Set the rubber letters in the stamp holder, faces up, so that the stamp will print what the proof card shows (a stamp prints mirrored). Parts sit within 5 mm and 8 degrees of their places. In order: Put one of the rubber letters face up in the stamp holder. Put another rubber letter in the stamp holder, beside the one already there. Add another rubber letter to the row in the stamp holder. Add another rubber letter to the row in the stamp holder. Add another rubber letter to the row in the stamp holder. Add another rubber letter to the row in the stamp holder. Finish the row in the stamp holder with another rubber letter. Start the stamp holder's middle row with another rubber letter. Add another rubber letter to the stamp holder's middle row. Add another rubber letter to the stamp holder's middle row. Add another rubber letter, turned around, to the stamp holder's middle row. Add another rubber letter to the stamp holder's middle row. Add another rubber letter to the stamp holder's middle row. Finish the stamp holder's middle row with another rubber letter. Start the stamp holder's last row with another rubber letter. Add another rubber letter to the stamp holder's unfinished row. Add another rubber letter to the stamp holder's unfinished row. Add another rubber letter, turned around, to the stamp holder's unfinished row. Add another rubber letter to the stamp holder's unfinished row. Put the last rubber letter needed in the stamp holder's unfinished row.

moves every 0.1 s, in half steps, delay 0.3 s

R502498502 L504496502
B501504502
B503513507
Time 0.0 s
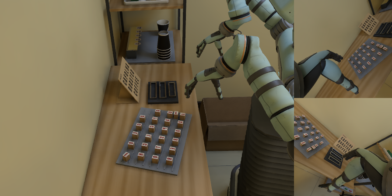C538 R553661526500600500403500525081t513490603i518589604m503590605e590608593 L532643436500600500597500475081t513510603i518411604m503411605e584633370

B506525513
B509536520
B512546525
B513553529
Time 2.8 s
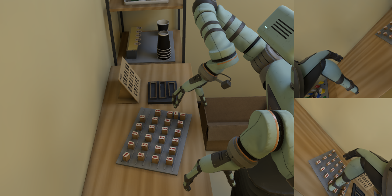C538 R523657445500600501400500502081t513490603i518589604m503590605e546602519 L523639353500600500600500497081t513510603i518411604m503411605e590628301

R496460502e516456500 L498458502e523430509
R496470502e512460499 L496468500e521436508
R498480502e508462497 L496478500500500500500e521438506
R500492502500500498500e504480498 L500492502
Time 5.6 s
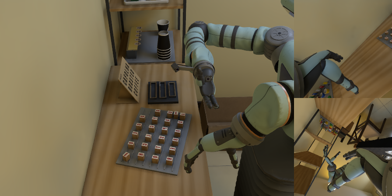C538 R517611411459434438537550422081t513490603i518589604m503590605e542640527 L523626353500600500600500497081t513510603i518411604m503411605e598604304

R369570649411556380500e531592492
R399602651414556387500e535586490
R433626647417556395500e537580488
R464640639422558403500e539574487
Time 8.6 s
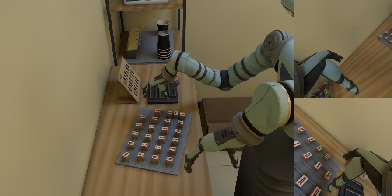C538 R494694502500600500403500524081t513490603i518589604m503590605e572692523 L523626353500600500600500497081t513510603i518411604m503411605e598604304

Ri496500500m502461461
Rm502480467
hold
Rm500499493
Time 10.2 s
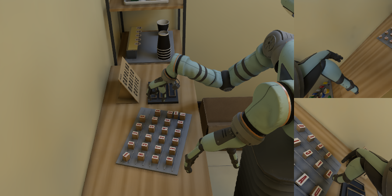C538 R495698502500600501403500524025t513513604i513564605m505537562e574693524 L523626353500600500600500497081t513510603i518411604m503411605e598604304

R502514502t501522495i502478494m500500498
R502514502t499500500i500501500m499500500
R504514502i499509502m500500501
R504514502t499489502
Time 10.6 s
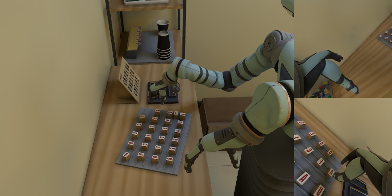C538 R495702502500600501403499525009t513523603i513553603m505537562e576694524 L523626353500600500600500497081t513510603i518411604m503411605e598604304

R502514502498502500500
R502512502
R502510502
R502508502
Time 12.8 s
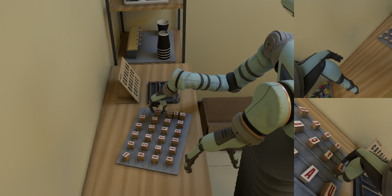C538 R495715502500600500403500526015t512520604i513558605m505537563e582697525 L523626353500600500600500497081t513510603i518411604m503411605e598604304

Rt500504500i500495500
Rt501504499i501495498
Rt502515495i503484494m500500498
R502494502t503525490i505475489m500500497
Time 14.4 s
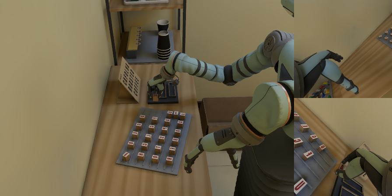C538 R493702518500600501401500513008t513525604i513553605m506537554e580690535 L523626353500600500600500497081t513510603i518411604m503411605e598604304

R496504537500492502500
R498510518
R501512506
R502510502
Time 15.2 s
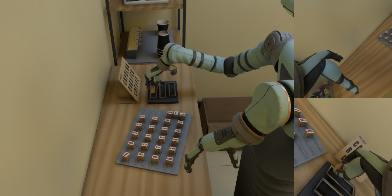C538 R491705533500600500400500501008t513525604i513553605m506538553e583686540 L523626353500600500600500497081t513510603i518411604m503411605e598604304

hold
R504500500500502502500
R504504500498502504500
R504510500498502504500
R502516500
R502520500
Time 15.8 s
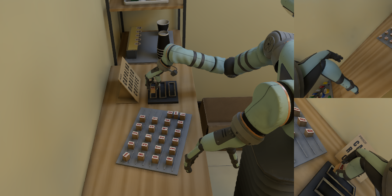C538 R491706533499600500400499502008t513525604i513553605m506538553e584687540 L523626353500600500600500497081t513510603i518411604m503411605e598604304

R502518500
R502516500
R502516500
R502516500
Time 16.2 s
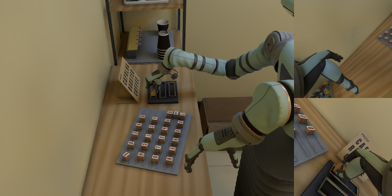C538 R491711533498600500400498503008t513525604i513553605m506538553e585689539 L523626353500600500600500497081t513510603i518411604m503411605e598604304

R502516500
R502512502
R502506502
hold
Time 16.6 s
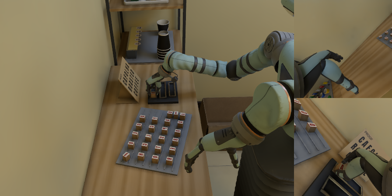C538 R491714533498600500400498503008t513525604i513553605m506538553e586690538 L523626353500600500600500497081t513510603i518411604m503411605e598604304

hold
R502504502t503520493i503479492
R502500502t501507498i501493498
R502498502t500499500i501500500
Rt500499500i501501500
Rt500499500i500501500
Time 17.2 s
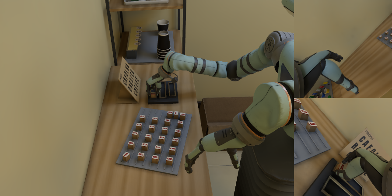C538 R491714532498600500400498503008t513525604i513554605m506538553e586690538 L523626353500600500600500497081t513510603i518411604m503411605e598604304

R502496500t500498500i500502500
R502490500500500498500t500494500i500505500m500500501
R502484500502500496500t500493500i500506500m500499505
R502470500t500495501m500498506
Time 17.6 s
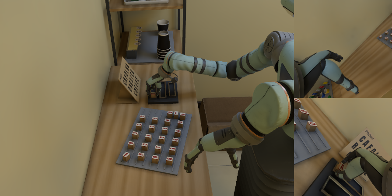C538 R491714533498600500400498503012t513523604i513556605m506538553e586690538 L523626353500600500600500497081t513510603i518411604m503411605e598604304

R500456496500500498500m500499506
R500456484m500500505
R498464468500502500500t500501500
R493478440500504500500
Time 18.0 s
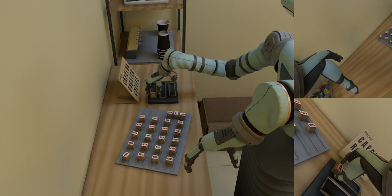C538 R491710532500600501400500503020t512516604i513562605m506536558e583687540 L523626353500600500600500497081t513510603i518411604m503411605e598604304

R490490417500506500500
R490494398500508500500
R489496389498508500500e460522436
R488498387498508500500
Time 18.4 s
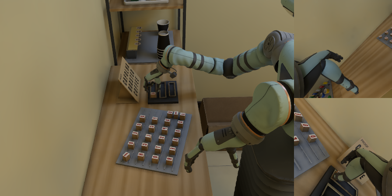C538 R489704522500600501400500505020t512517605i513562605m506536562e578688536 L523625353500600500600500497081t513510603i518411604m503411605e598604304

R488498387500508500500
R488496387500508500500
R488498387500508500500
R488498387500508500500
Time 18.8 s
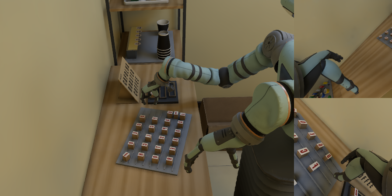C538 R486704498500600500401500512020t512517605i513562605m506536562e569692521 L523626353500600500600500497081t513510603i518411604m503411605e598604304

R489498389498508500500
R489498389498508500500e460478438
R489496389500506500500e449456462
R490496398500506502500e446448470
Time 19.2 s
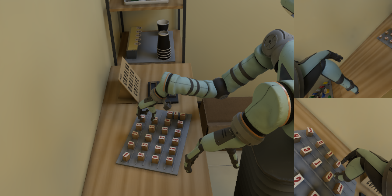C538 R483704472501600501402501518020t512517605i513562605m506536562e561692502 L523626353500600500600500497081t513510603i518411604m503411605e598604304

R491500410498506500500e452448470
R494506436498504500500e463458478
R497508462498504500500e476470489
R500514484e489486495
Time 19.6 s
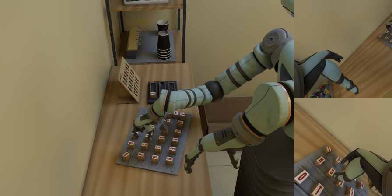C538 R480704448500600501403500524020t512517605i513562605m506536562e550682494 L523626353500600500600500497081t513510603i518411604m503411605e598604304

R502518498
R502514504
R502506502
hold
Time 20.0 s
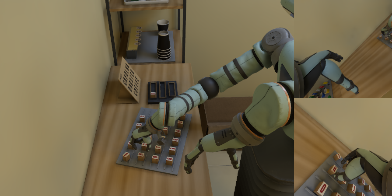C538 R478707440500600501403500526020t512517605i513562605m506536562e547678492 L523626353500600500600500497081t513510603i518411604m503411605e598604304

R502498502
hold
hold
R498498502
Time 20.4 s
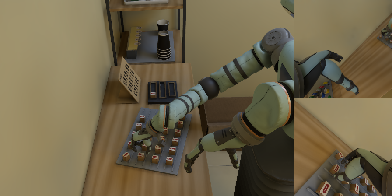C538 R478709440500600500403500526020t512517605i513562605m506536562e547679492 L523626353500600500600500497081t513510603i518411604m503411605e598604304

R496502500
R496508500500502500500
R498512500
R500512500
R500514502
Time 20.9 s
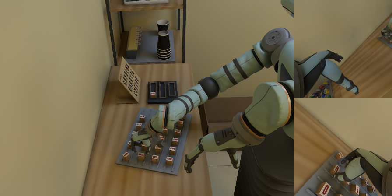C538 R478710440500600500404500526020t512517605i513562605m506536562e547678491 L523626353500600500600500497081t513510603i518411604m503411605e598604304

R502510502
R504506502
hold
hold
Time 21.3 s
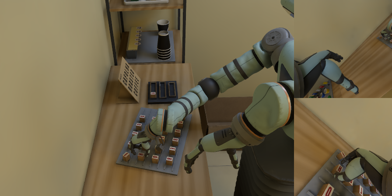C538 R477714440500600500404500527020t512517605i513562605m506536562e548679491 L523626353500600500600500497081t513510603i518411604m503411605e598604304

hold
Rt500505500i499495500
R502498502
Rt500505500i500495500
R502498502t500505500i500494500
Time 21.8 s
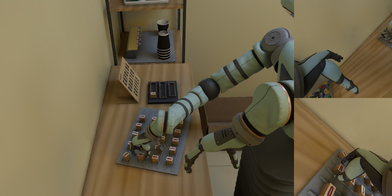C538 R477714440500600500404500527019t512518605i513561605m506536562e548679491 L523626353500600500600500497081t513510603i518411604m503411605e598604304

Rt500504500i500494500
Rt500504500i500494500
Rt500506498i501493498
Rt502517494i503483493m500500498
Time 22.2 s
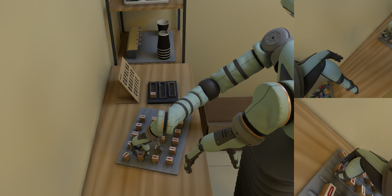C538 R477715440500600500404500527010t513523605i512555606m506536562e548679491 L523626353500600500600500497081t513510603i518411604m503411605e598604304

R502492502t503526489i505474488m500500497
R502484502t503528488i505474487
R502468502t503529488i505473487m500500497
R502454502t503528488
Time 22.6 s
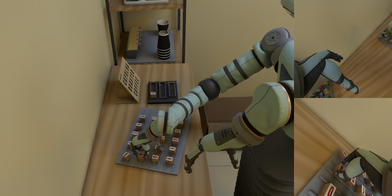C538 R477714440500600500404500527008t513524604i513553605m506537560e548679491 L523626353500600500600500497081t513510603i518411604m503411605e598604304

R503450506m500500497
R504452514e493488511
R506468536500498500500
R509484561500496500500t504528488m500500498
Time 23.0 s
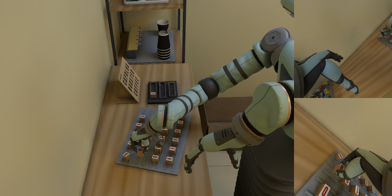C538 R477706440500600500404500527008t512525604i514553605m506537557e547678491 L523626353500600500600500497081t513510603i518411604m503411605e598604304

R512492585500494500500
R514496603500492500500
R515498611500492500500m500501498e530506595
R516498613500492500500e534498597
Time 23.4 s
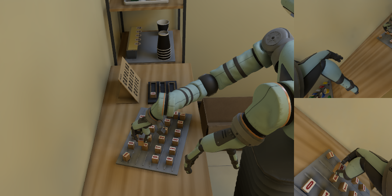C538 R479702453500600500403500524008t512525604i514553605m506537555e549679502 L523626353500600500600500497081t513510603i518411604m503411605e598604304

R518498613500492500500e541494592
R516496613500492500500
R516496615500492500500
R516498615500492500500
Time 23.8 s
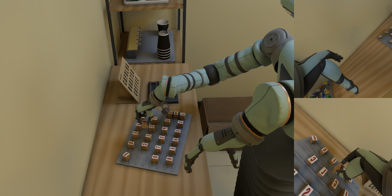C538 R483702477500600500402500517008t512525604i514553605m506538553e558680523 L523626353500600500600500497081t513510603i518411604m503411605e598605304

R516498613500492500500
R516496613502492498500
R516496613502492498500
R515498611500492500500
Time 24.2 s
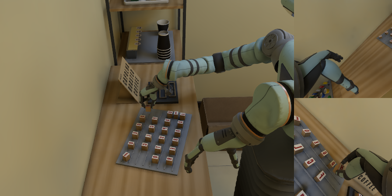C538 R486702503499600500401500511008t512525604i514553605m506538553e570676541 L523626353500600500600500497081t513510603i518411604m503411605e598604304

R516498603500492502500t505528487
R515498591502494500500
R510500567502496500500
R505504542
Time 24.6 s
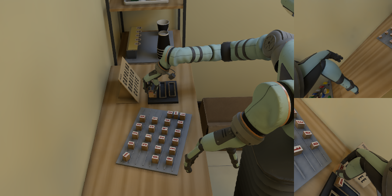C538 R489702527500600500400500504008t512525604i514553605m506538553e581670552 L523626353500600500600500497081t513510603i518411604m503411605e598604304

R504510520
R503512506
R502508500500500500500
R502504498
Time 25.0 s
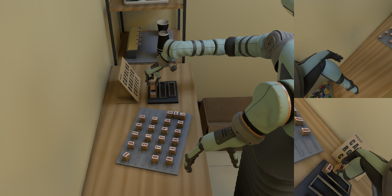C538 R491704538500600500400500502008t513525604i514553605m506538553e585668555 L523626353500600500600500497081t513510603i518411604m503411605e598604304

hold
hold
hold
hold
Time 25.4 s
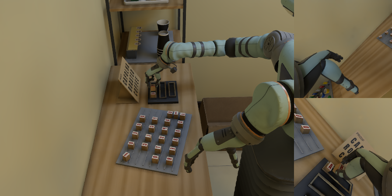C538 R491705537500600500400500502008t513525604i514553605m506538553e585669555 L523626353500600500600500497081t513510603i518411604m503411605e598604304

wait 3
R502500500500500502500
R502504502502502504500
R502508502
R502514498
R502518496
R502518496
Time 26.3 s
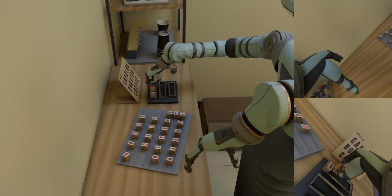C538 R491706538499600501400499503008t513525604i514553605m506538553e586670554 L523626353500600500600500497081t513510603i518411604m503411605e598604304

R502516498
R502516498
R502516500
R502514500
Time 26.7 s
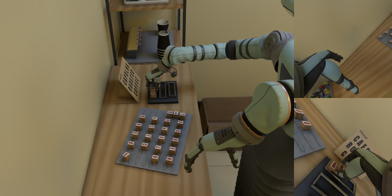C538 R491711537499600502400499503008t513525604i514553605m506538553e586672553 L523626353500600500600500497081t513510603i518411604m503411605e598604304

R502512500
hold
hold
R500504502t504521492i503479491
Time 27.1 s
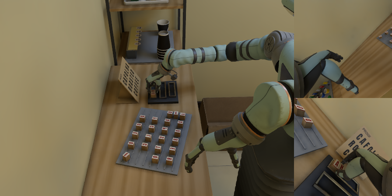C538 R491714537498600502400498503008t513525604i514553605m506538553e587674552 L524626353500600500600500497081t513510603i518411604m503411605e598604304

R500500502t501507498i501492498
R502498500t500499500i500501500
R502498500i500501500
Rt500499500i500502500
Rt500499500i500502500
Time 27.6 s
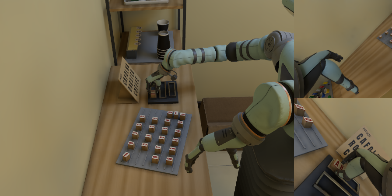C538 R491714537499600502400499503009t513524604i514554605m506538553e586673553 L523626353500600500600500497081t513510603i518411604m503411605e598604304

R502490500498500500500t500495500i500505500m500500501
R502482500498500498500t500495500m500499505
R502470500m500500505
R502460496t500499500i499501500m500500505
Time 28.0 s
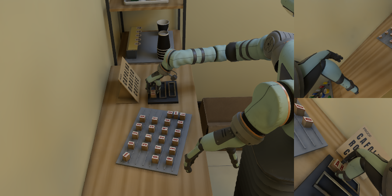C538 R491714537499600501400499503013t513522604i514556605m506538553e587673553 L523626353500600500600500497081t513510603i518411604m503411605e598604304

R500460484m499500505
R500466464498504498500
R496478434498506498500e471514479
R495490408500508500500m500500501
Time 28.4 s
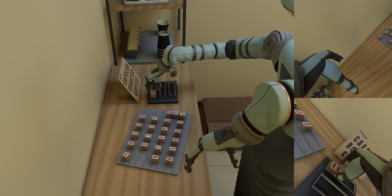C538 R491707536499600501400499503018t513518604i513560605m506537559e585670554 L523625353500600500600500497081t513510603i518411604m503411605e598604304

R493496390500510500500m500500501
R493496378500512500500
R493496374500512500500
R493496376500512500500
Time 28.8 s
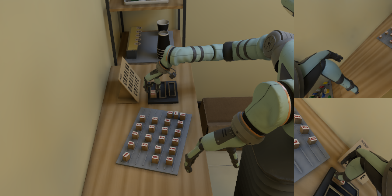C538 R489704520500600500400500509018t513518604i513560605m505537562e577674548 L523626353500600500600500497081t513510603i518411604m503411605e598604304

R493498376500512500500
R493498378498510500500
R495496388498510500500
R494498402500510500500
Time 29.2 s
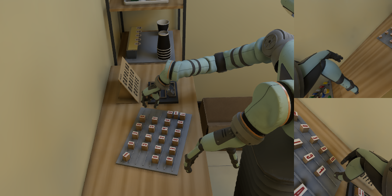C538 R487704492500600501402500518018t513518604i513560605m505537562e564680531 L523626353500600500600500497081t513510603i518411604m503411605e598604304

R497504428500506500500
R500510454498504500500
R502514480
R502518496
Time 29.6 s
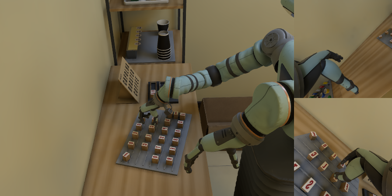C538 R485704468500600500403500525018t513518604i513560605m505537562e556683514 L523626353500600500600500497081t513510603i518411604m503411605e598604304

R500514502
R502508502
hold
hold
